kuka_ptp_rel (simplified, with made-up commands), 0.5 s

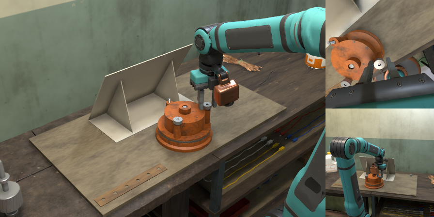R joints 9 -16 129 0 67 -167, 462 -63 123, 0 0 -100, -36 -93 0, 36. Camera -311 791 841, 64 -55 -54, -65 -76 0

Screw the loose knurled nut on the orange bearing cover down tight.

PTP_REL {A1 0.10, A2 0.00, A3 0.00, A4 0.38, A5 0.10, A6 58.90}
GRIP(18.7)
